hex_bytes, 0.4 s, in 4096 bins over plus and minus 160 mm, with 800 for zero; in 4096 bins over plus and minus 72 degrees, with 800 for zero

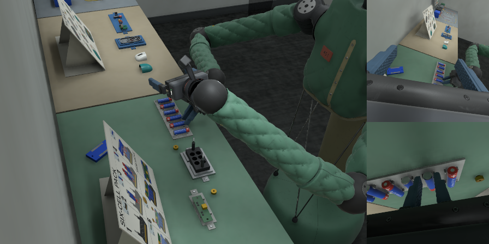R 31 1075 1311, -51 84 -18, 33 0 -94, 23. L -26 671 1018, -51 25 82, 85 -1 53, 110. Base. Camera 1886, 1 64 77, 100 -2 0

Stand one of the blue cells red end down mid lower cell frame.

826802840800800800C9D801801804800800800000800800800
